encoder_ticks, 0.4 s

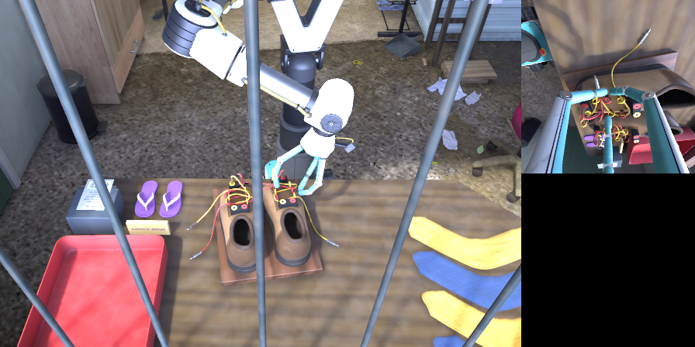R joints 103 24 -120 96 -88 78 -70, 491 -104 912, 3 -25 -97, 76 -63 19, 39, tips 0 -8 200, 8 4 199, -52 30 199. Torso joints 401. Base. Camera 1298 -304 1835, -69 8 -72, 14 99 -2
3218,2324,687,3138,1043,2934,1248,39,0,-8,200,8,4,199,-52,30,199,401,0,0,2048

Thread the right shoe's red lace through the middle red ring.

3223,2325,690,3140,1046,2938,1248,42,0,-13,199,12,7,199,-50,29,199,401,0,0,2048
